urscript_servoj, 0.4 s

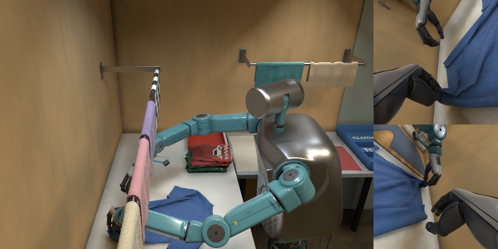R joints 92 19 -82 66 77 -38 -13, 706 -22 92, 30 8 -95, 52 82 23, 27, tips 15 26 124, 21 68 125, 4 68 125. L joints 72 17 -30 50 67 -59 -62, 743 167 53, 35 -6 -94, -44 87 -22, 0, tips 16 -44 122, 20 -55 124, 4 -53 124. Torso joints 198. Base. Camera 453 1142 986, 1 -89 -45, -100 -1 0
servoj([1.6075, 0.3344, -1.4253, 1.1541, 1.3396, -0.6667, -0.2311]) # right
rq_move(183) # right
set_thumb([0.015, 0.026, 0.124]) # right
set_index([0.021, 0.068, 0.125]) # right
set_middle([0.004, 0.068, 0.125]) # right
servoj([1.2614, 0.2882, -0.5213, 0.8687, 1.1682, -1.0361, -1.0857]) # left
rq_move(255) # left
set_thumb([0.016, -0.044, 0.122]) # left
set_index([0.020, -0.055, 0.124]) # left
set_middle([0.004, -0.053, 0.124]) # left
set_torso([0.198])
set_base([0.000, 0.000, 0.0000])

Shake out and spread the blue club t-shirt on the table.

servoj([1.6190, 0.3669, -1.4452, 1.1812, 1.3846, -0.6709, -0.2605]) # right
rq_move(184) # right
set_index([0.021, 0.067, 0.125]) # right
set_middle([0.004, 0.069, 0.125]) # right
servoj([1.2677, 0.2488, -0.5777, 0.8883, 1.0581, -1.0000, -0.9693]) # left
set_thumb([0.017, -0.054, 0.118]) # left
set_index([0.020, -0.045, 0.120]) # left
set_middle([0.004, -0.051, 0.123]) # left
set_torso([0.199])
set_base([0.000, 0.000, -0.0005])
